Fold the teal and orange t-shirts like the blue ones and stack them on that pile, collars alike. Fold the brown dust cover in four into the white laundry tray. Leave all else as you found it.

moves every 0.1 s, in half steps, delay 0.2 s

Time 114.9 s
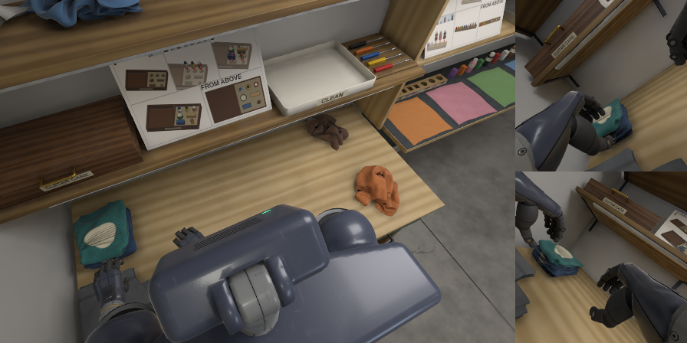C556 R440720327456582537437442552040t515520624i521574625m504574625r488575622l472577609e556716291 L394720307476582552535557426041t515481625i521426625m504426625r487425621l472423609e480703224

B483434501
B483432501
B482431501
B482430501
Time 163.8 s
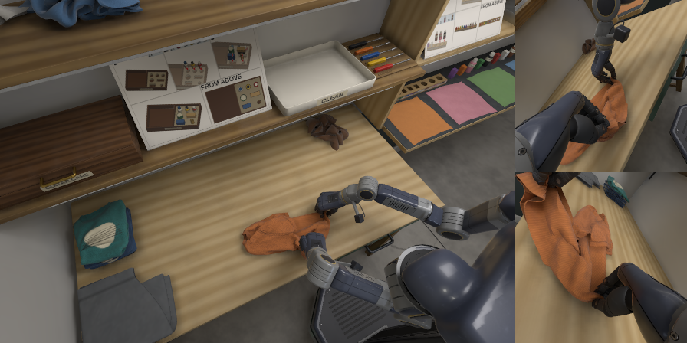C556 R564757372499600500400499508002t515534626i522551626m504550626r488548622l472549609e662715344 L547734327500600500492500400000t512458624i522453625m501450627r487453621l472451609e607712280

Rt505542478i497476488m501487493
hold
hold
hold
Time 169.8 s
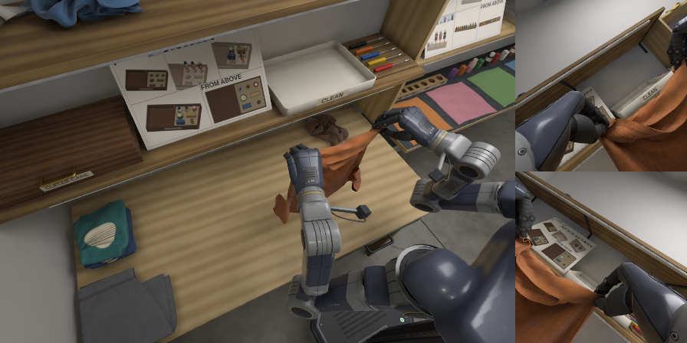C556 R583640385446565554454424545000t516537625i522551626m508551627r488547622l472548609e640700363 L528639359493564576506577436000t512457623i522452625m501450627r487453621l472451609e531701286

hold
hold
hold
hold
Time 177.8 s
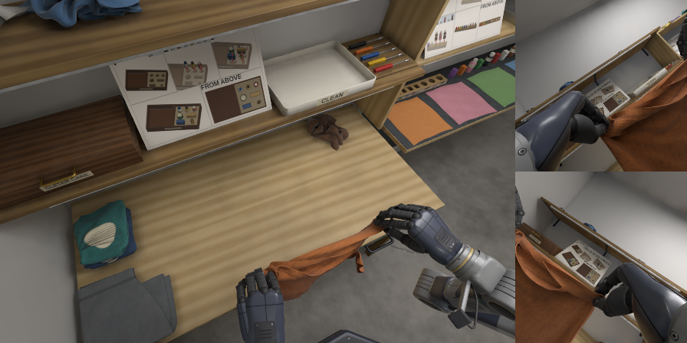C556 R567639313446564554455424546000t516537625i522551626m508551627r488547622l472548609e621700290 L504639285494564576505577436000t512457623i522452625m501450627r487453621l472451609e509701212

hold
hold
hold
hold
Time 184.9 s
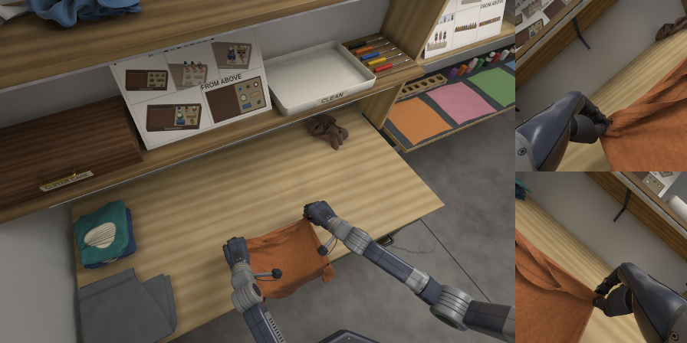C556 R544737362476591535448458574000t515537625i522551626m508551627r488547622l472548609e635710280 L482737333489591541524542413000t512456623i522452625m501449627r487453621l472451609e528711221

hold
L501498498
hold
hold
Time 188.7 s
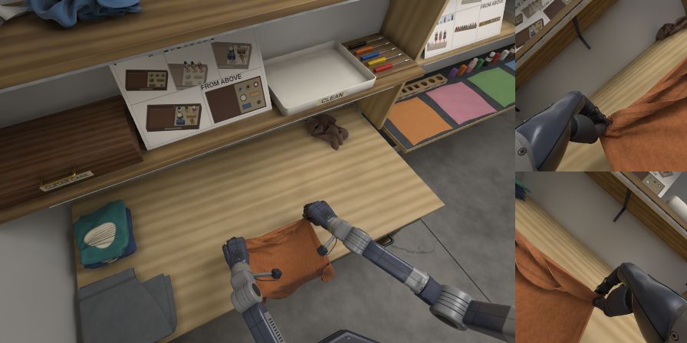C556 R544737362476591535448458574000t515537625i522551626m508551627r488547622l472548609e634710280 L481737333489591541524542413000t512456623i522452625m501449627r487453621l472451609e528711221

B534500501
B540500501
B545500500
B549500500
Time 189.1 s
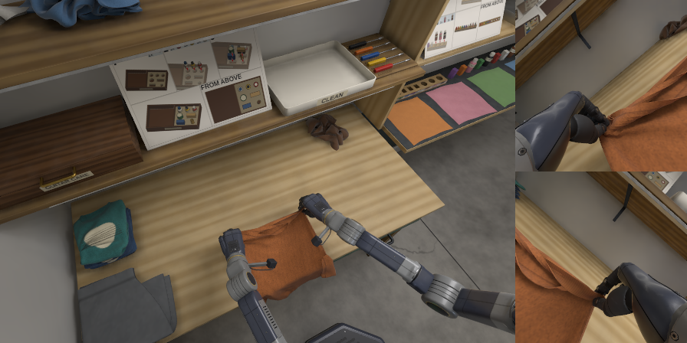C556 R539737372476591535448458574000t515537625i522551626m508551627r488547622l472548609e630710290 L477737342489591541524542413000t512456623i522452625m501449627r487453621l472451609e523711231

B552500501
B554500501
B554500500
B552500500
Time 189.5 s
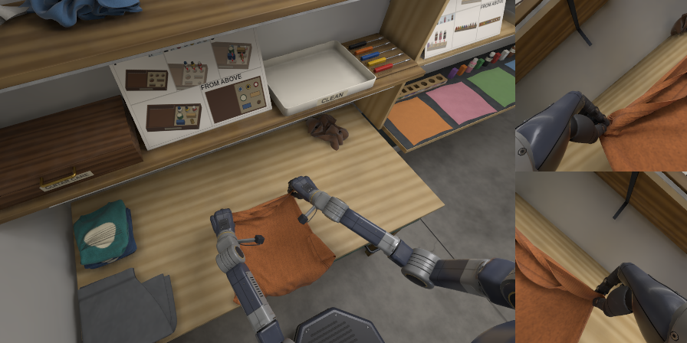C556 R529737391475591535448458574000t515537625i522551626m508551627r488547622l472548609e621710309 L467737362489591541524542413000t512456623i522452625m501449627r487453621l472451609e514711250

B549500501
B545500501
B539500500
B533500500
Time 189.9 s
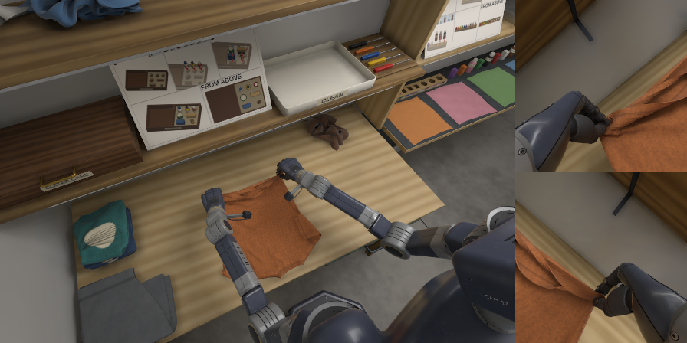C556 R519738412476591534448458574000t515537625i522551626m508551627r488547622l472548609e611710330 L457738383489591541524542413000t512456623i522452625m501449627r487453621l472451609e504711270

B526500500
B517500500
B508500500
hold
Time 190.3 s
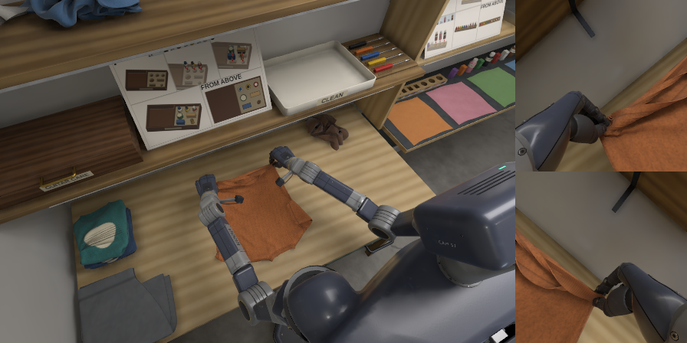C556 R513738426476591534448458574000t515537625i522551626m508551627r488547622l472548609e604710344 L451737396489591541524542413000t512456623i522452625m501449627r487453621l472451609e498711284

hold
hold
R501500503
hold
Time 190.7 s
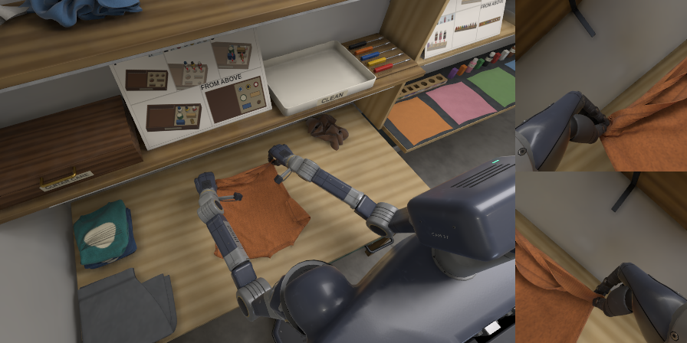C556 R512737427475591535448458574000t515537625i522551626m508551627r488547622l472548609e604710345 L450737397489591541524542413000t512456623i522452625m501449627r487453621l472451609e497711285

hold
hold
hold
hold
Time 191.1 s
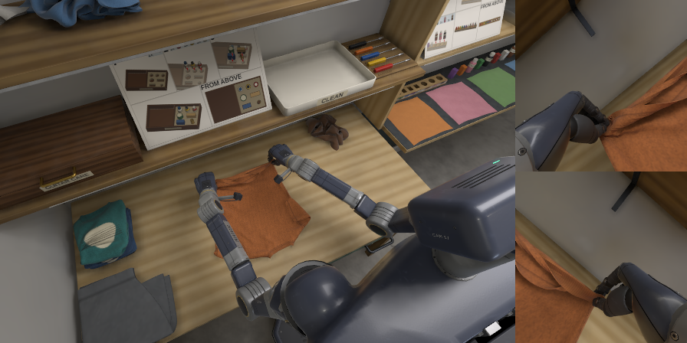C556 R512737427476591534448458574000t515537625i522551626m508551627r488547622l472548609e603710346 L450738398489591541525542413000t512456623i522452625m501449627r487453621l472451609e497711286

hold
hold
R502504501 L502504501
R502512501498500499500 L502510501498500499500
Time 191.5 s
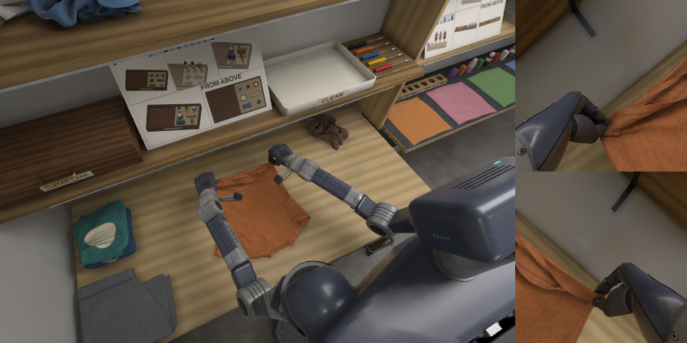C556 R512737427475591534448458574000t515537625i522551626m508551627r488547622l472548609e603710346 L450737398489591541525542413000t512456623i522452625m501449627r487453621l472451609e497711286

R501518503496500498500 L501518503496500500500
R500524504495500496500 L498524504494500499500
R500530504495500496500 L497530505494500499500
R500532504495500497500 L497534505494500499500
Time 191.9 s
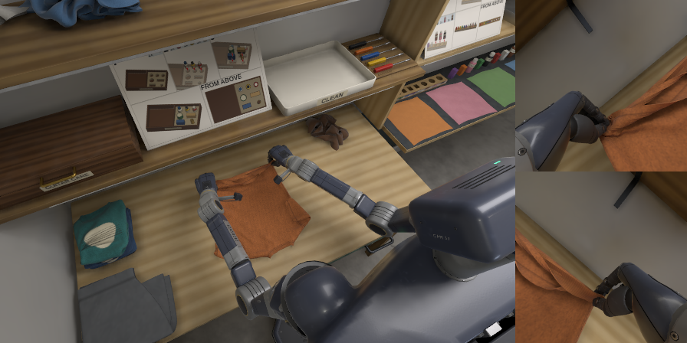C556 R512741428477591533447460575000t515537625i522551626m508551627r488547622l472548609e603710346 L450741398489592539525540412000t512456623i522452625m501449627r487453621l472451609e496710286

R500534504493500497500 L500534504495502497500
R500532504494500495500 L500532504493502497500
R500530504495500496500 L498530504494500499500
R501528503496500498500 L498526504494500499500
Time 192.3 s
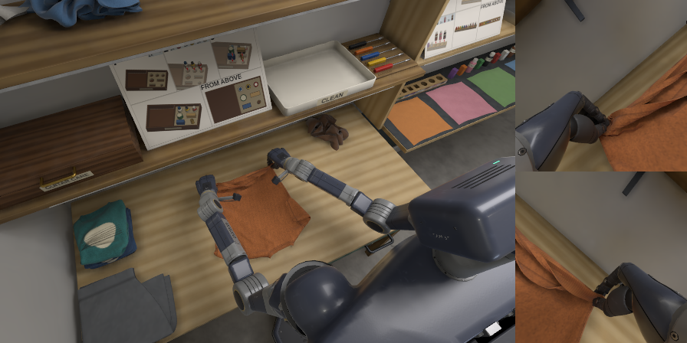C556 R511748429480594528446465576000t515537625i522551626m508551627r488547622l472548609e601708348 L449748400491594534525535410000t512456623i522452625m501449627r487453621l472451609e495709289

R501520503496500498500 L501520503
R502514501 L502512501497500501500
R503506499 L502506501
hold
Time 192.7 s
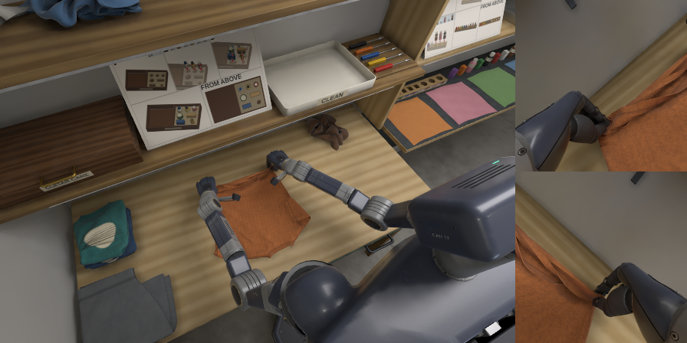C556 R511754430482595526445469577000t515537625i522551626m508551627r488547622l472548609e599707350 L449754400492595530525531408000t512456623i522451625m501449627r487453621l472451609e493707291

hold
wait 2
R500500504t504536481i497480490m497488493r499502500l500503500 L499498502t507470484i497518491m504511493r500498501l500498501
R497500507502500501500t502517492i499496497m497500497r499508500l498512501 L499500506503500499500t505490495i499502498m502499497r500491501l498489502
R494502513504502502500t500493499i499515500m497515499r499519502l499519501 L499500513504500500500t503514500i500483500m501485498r499481501l499479501
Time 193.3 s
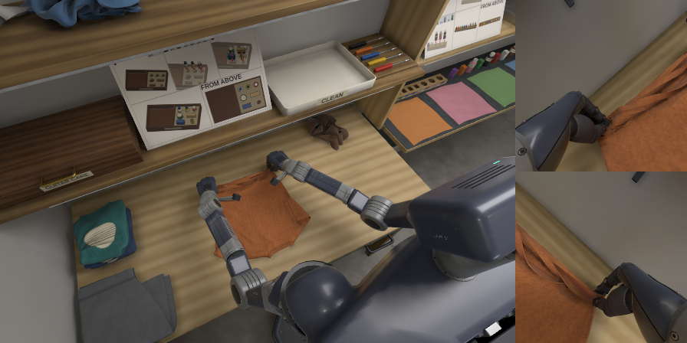C556 R511755430482595526445469578000t515537625i522551626m508551627r488547622l472548609e599707350 L449755401492595530524531408000t512456623i522451625m501449627r487453621l472451609e493707292

R492502516505502503500t500484500i499520500m499519501r500521501l500518500 L496500518506500501500t502524502i500479500m500484499r500480500l501477500
R488500516505500504500t500480501i499520499m499516500r501513499 L494500522505498503500t503527502i498480499m501486498r501487499l502486499
R487498518505500504500t500488500i500510499m499509499r501508498l501508499 L495498524505500503500t500514501i499489500m501491499r501492499l502494499
R488498521505500503500l501505499 L497498525506500501500t500505500i499497500
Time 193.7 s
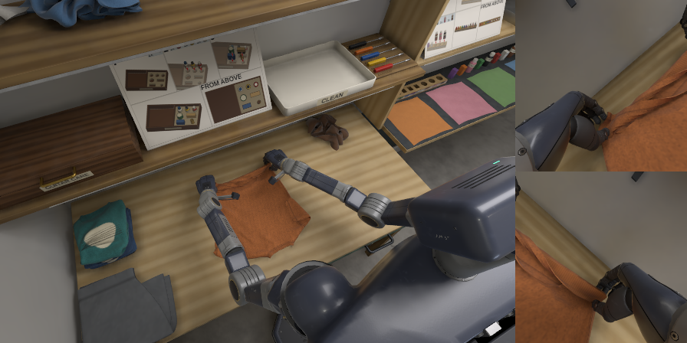C556 R509756433481594528446466577024t515528624i521567626m504567626r487567623l471568610e596705352 L447755404492594533525534409023t515472624i522434625m504434626r487433622l471428610e491706294

R487500523505500503500t500498500i500499500m500502500r500503500 L497500525506500501500
R488500521506500505500 L496500522507500503500i500501500
R489500519506500505500 L494500522507500503500
R492494516506500505500 L493492519508500502500t500500501
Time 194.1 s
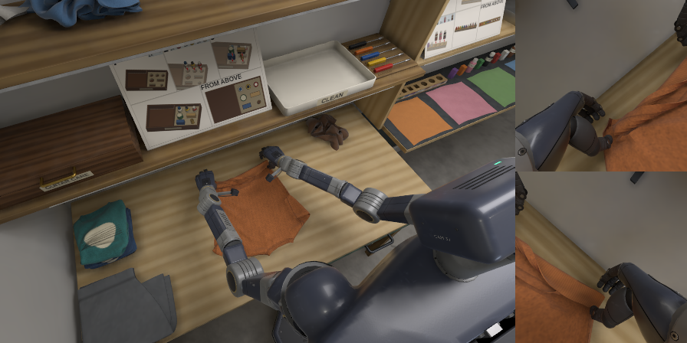C556 R506755438479593531447462576037t515521624i521573625m504572625r488572621l472574609e592701355 L446755410491593537525538411037t515480624i521427625m504427625r488428621l473425609e489703299

R495486515506500505500 L494484517508500502500
R497478512506500505500t499499501 L497478512509500504500t500499500
R501472507507500503500t500500501 L500472504507500503500
R505470503505500503500t500501500 L503470499
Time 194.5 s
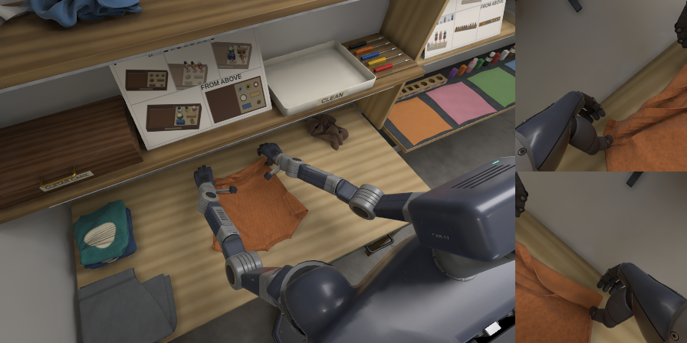C556 R503754443475590536449456574038t515520624i521572625m504573625r488573622l472574609e588698356 L444753415489590542524544413037t515480625i521428625m504427625r488427621l473425609e489701303

R507470499 L500470496502500501500
R509472500 L498472495
R511472501 L498472495e489496490
R511472501 L499472493
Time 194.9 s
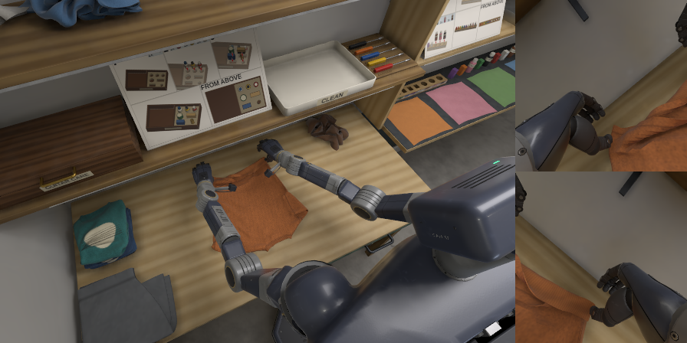C556 R503748443474589538449453572037t515521624i521572625m504573625r488573622l472574609e590700356 L443748415488588545523547415036t515479624i521428625m504427625r488427621l473425609e488701302

R511476496 L498474490
R511480496 L500480491
R508484497 L501484494
hold
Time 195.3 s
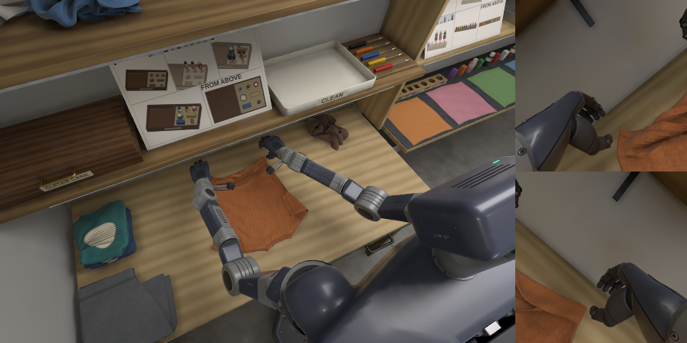C556 R505743444474589538449454573037t515521624i521572625m504573625r488573622l472574609e593701356 L442742414488588545523547415036t515479624i521428625m504427625r488427621l473425609e487701299

R504498497 L502496496
hold
hold
hold
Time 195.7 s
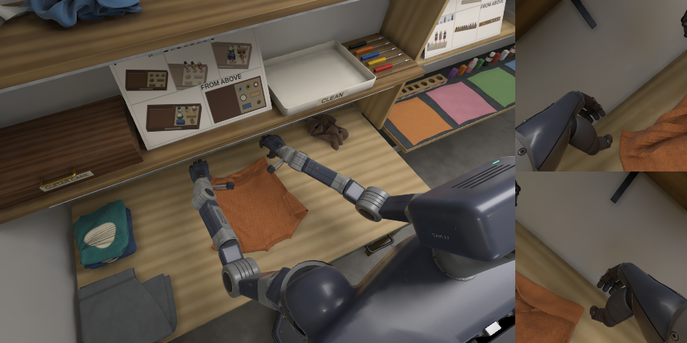C556 R505741443474589538449454573037t515521624i521572625m504573625r488573622l472574609e594702356 L442741413488589545523546415036t515479624i521428625m504427625r488427621l473425609e487702298

R503498499
L504496500
hold
hold
L504496497
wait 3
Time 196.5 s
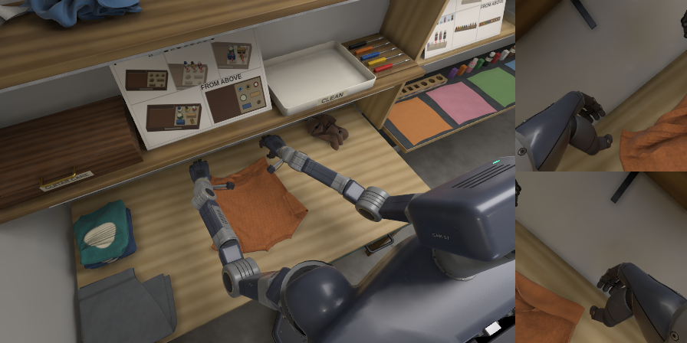C556 R505741443474589538449454573037t515521624i521572625m504573625r488573622l472574609e594702356 L442741413488589545523547415036t515479624i521428625m504427625r488427621l473425609e487702298

R505498498 L505498498 B501501500
R510498498 L510498498 B502502500
R512498499 L512498497 B502504500
R512498497 L512498497 B503505500
R513498495 L515498496 B504506500
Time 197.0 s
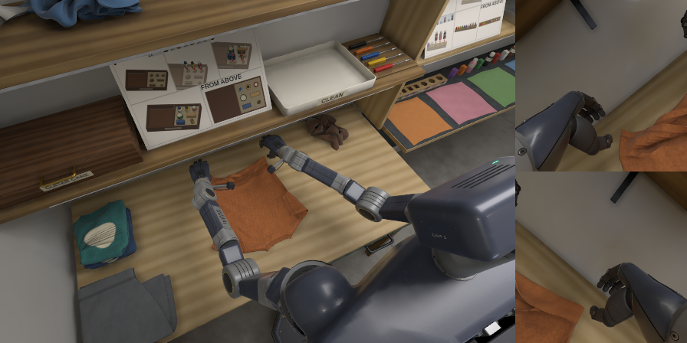C556 R506741443474589538449453573037t515521624i521572625m504573625r488573622l472574609e594702356 L442741413488588545523547415036t515479624i521428625m504427625r488427621l473425609e487702298

R518498495 L518498495 B505506500
R522498495 L522498495 B505507500
R524498496 L524496496 B506509500
R525498494 L527498495 B507510500
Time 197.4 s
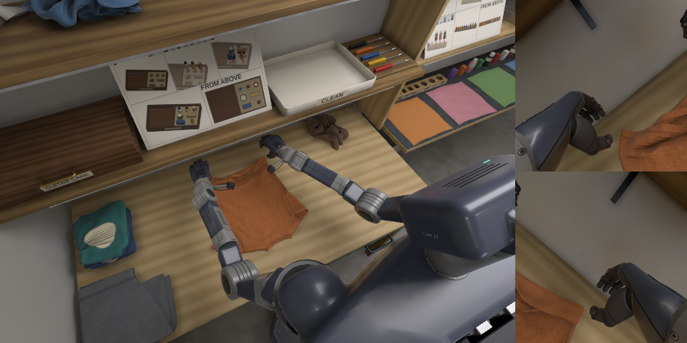C556 R506741443474589538449454573037t515521624i521572625m504573625r488573622l472574609e594704355 L442741413488589545523547415036t515479624i521428625m504427625r488427621l473425609e486704297

R525498494 L525498494 B507510500
R527500495 L528500493 B508511500
R531500495 L532498493 B508512500
R532498493 L534498494 B508512500
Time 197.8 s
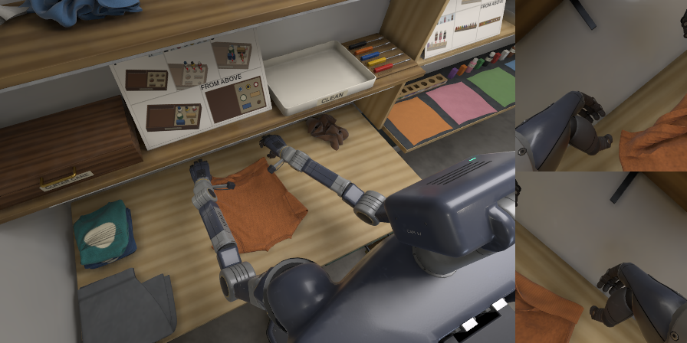C556 R506741443473588538449453572037t515521624i521572625m504573625r488573622l472574609e593706354 L442741413488588545523547415036t515479624i521428625m504427625r488427621l473425609e484706296

R530498492 L532498493 B509513500
R532498493 L532498493 B510513500
R534500494 L534500494 B509513501
R534500494 L534500494 B509513501
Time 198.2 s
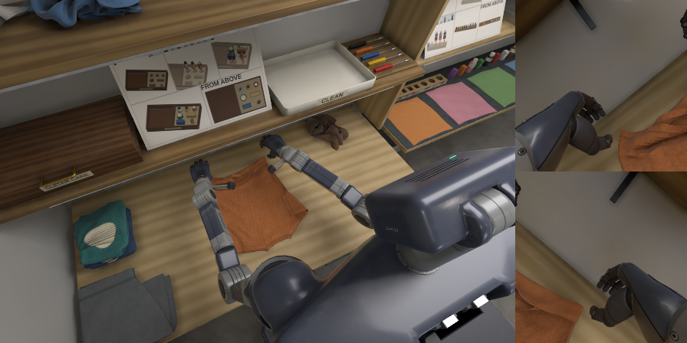C556 R506741443473588538449453572037t515521624i521572625m504573625r488573622l472574609e592709353 L443741413488588545523547415036t515479624i521428625m504427625r488427621l473425609e482709295

R535498492 L535498492 B509514500
R535498492 L534496494 B510514500
R532498493 L534498494 B510514500
R531498495 L532500493 B509513500
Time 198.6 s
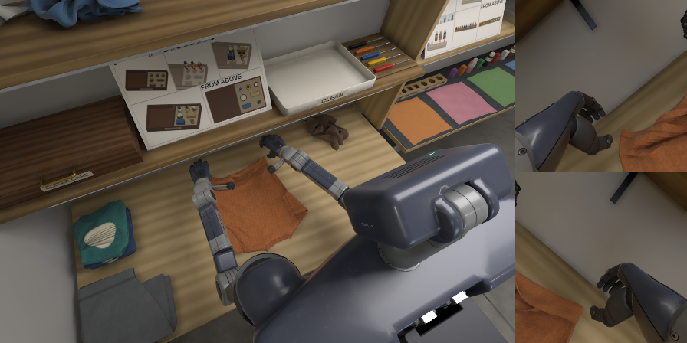C556 R506741443474588538449453572037t515521624i521572625m504573625r488573622l472574609e590711351 L442741413488588545523547415036t515479624i521428625m504427625r488427621l473425609e480711294

R532500493 L532500493 B509513500
R532498493 L532498493 B509512500
R529498494 L531498495 B508512500
R529500496 L529498494 B507511500
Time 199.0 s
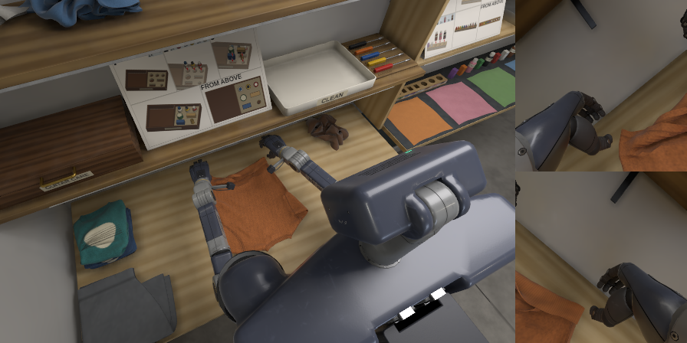C556 R505741443474589538449453572037t515521624i521572625m504573625r488573622l472574609e587713348 L442741413488588545523547415036t515479624i521428625m504427625r488427621l473425609e477713293

R528498493 L526498492 B507510500
R525498494 L525498494 B507510500
R522498495 L524500496 B507509500
R520500496 L520498496 B506508500
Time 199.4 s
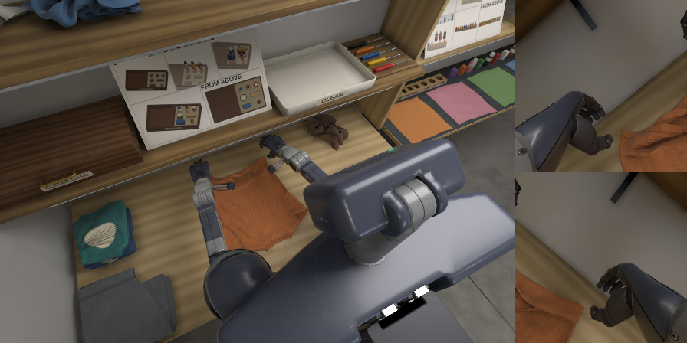C556 R506741443474588538449453572037t515521624i521572625m504573625r488573622l472574609e584714346 L442741413488588545523547415036t515479624i521428625m504427625r488427621l473425609e475715293

R518500495 L517498497 B505507500
R516498494 L515498496 B504506500
R513498495 L513498495 B503505500
R510498498 L511498496 B502504500
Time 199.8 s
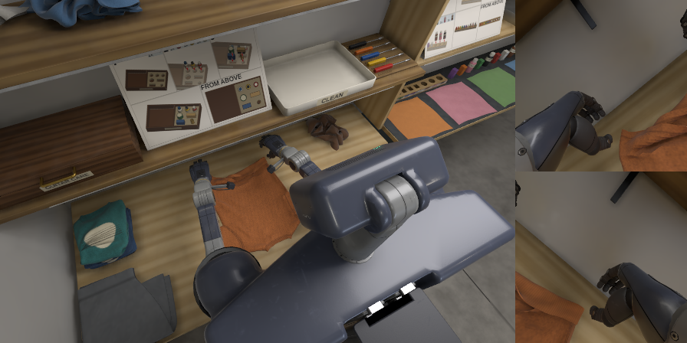C556 R506741444474589538449453572037t515521624i521572625m504573625r488573622l472574609e582715344 L442741413488589545523546415036t515479624i521428625m504427625r488427621l473425609e473715292

R507500499 L508498497 B502503500
R505498498
hold
hold
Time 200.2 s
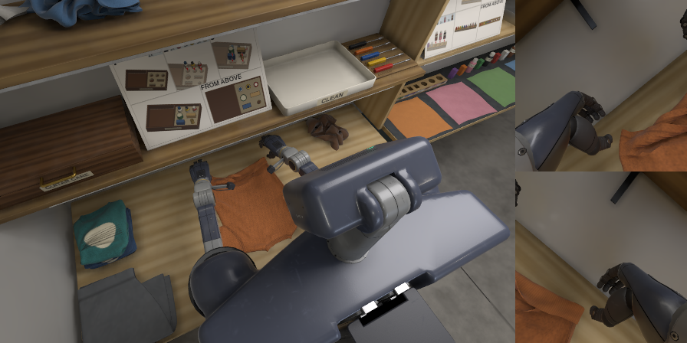C556 R505741443474589538449453572037t515521624i521572625m504573625r488573622l472574609e580715344 L442741413488588545523547415036t515479624i521428625m504427625r488427621l473425609e472716292

hold
hold
hold
R501498494498500499500 L506498496498500499500
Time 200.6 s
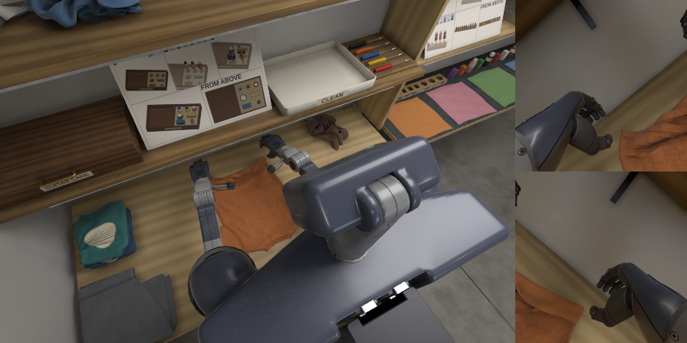C556 R506741443474589538449454572037t515521624i521572625m504573625r488573622l472574609e580715343 L442741413488589545523547415036t515479624i521428625m504427625r488427621l473425609e472716292

R503498488494500499500 L517498492495500496500
R506500483489498499500 L527500489492502494500
R505500480487498499500 L533500487488502492500
R505500476484498497500 L537502486487502490500
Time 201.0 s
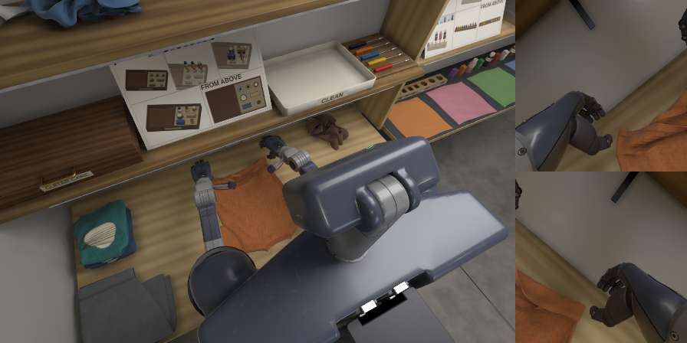C556 R506741442474589536449455573037t515521624i521572625m504573625r488573622l472574609e580715343 L444741413489589543524545414036t515479624i521428625m504427625r488427621l473425609e472716292

R506502474482498496500 L542504486487502490500
R505504476484498497500 L544506485485504489500
R505506476484498497500 L544506485485504489500
R503508475482496496500 L544506487485502489500
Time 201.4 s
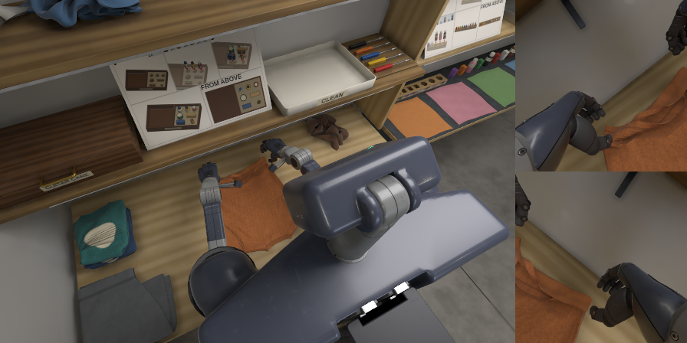C556 R507742436476594524447467578037t515521624i521572625m504573625r488573622l472574609e581715343 L454742409497594534525533409036t515479624i521428625m504427625r488427621l473425609e473716292

R503508475482496496500 L544508487485502489500
R502508477482498496500 L545508488487502490500
R502508477484498497500 L546510486487502490500
R503510475484498497500 L550512483485502489500
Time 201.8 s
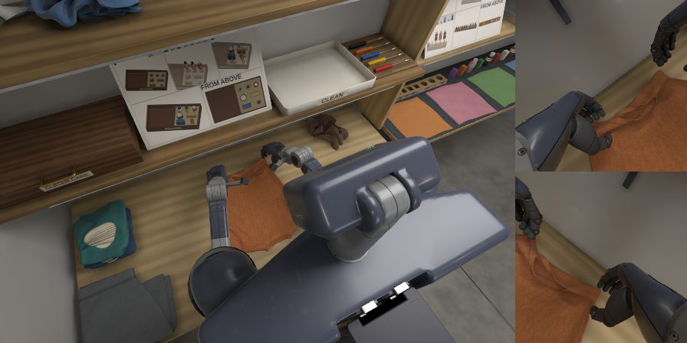C556 R508744431478597511444479580037t515521624i521572625m504573625r488573622l472574609e581715344 L464744406506597523526521406036t515479624i521428625m504427625r488427621l473425609e473716293

R502514472482500496500 L554514483485502489500
R501518474482500496500 L551518486487500490500
R499520478484500497500 L544520490487500490500
R497524488486500498500 L535522496488500492500
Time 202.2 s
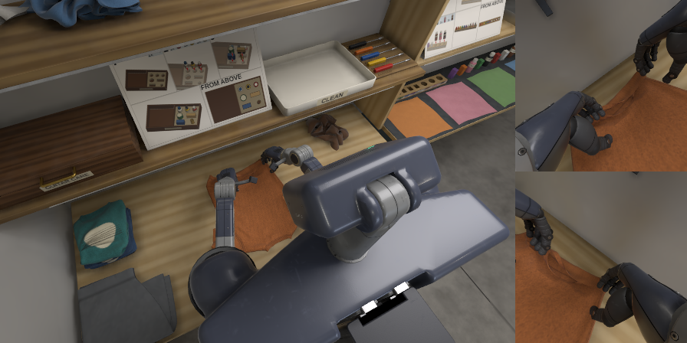C556 R508747425481598498443491582037t515521624i521572625m504573625r488573622l472574609e580715345 L475747403514598513526509404036t515479624i521428625m504427625r488427621l473425609e474716294

R494526493490498498500 L522524501492500494500
R495524497 L511524505
R494520499498500499500 L505520504
R496510498 L502512501
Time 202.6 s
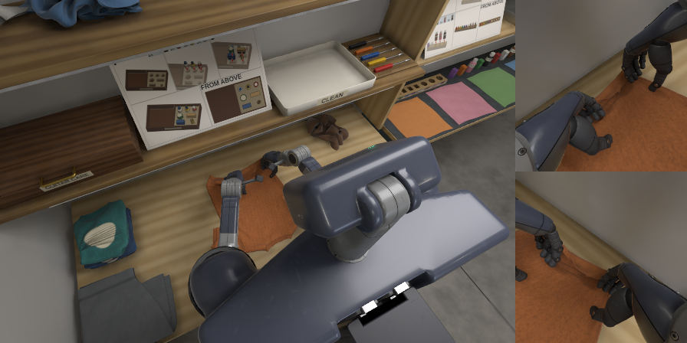C556 R508752422483598489443499582037t515521624i521572625m504573625r488573622l472574609e580714347 L481752402520598506526500404036t515479624i521428625m504427625r488427621l473425609e474715296

hold
hold
hold
hold
hold
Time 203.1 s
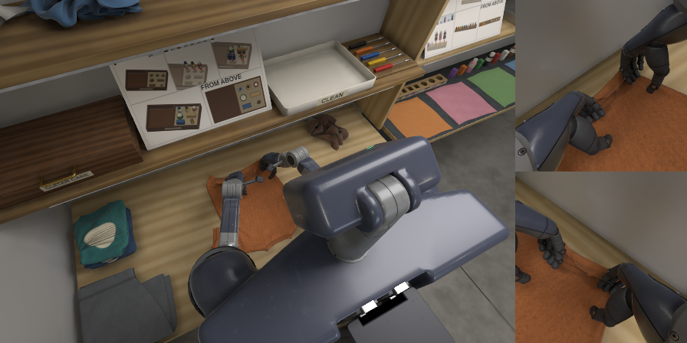C556 R507755423483598488443500582037t515521624i521572625m504573625r488573622l472574609e580714347 L482755403520598506526500404036t515479624i521428625m504427625r488427621l473425609e474715297

L498500499
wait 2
L499498497
hold
R500498500
R498498504 L498500504
R495498511 L495500511
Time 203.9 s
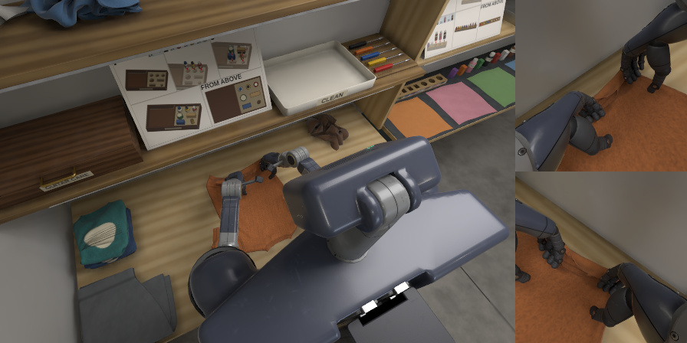C556 R507755423483598488443500582037t515521624i521572625m504573625r488573622l472574609e580714347 L482755403520598506526500404036t515479624i521428625m504427625r488427621l473425609e474715297

R492498518 L492498518
R490498522 L489496524
R488500525502500501500 L486498529
R486498529 L487498532
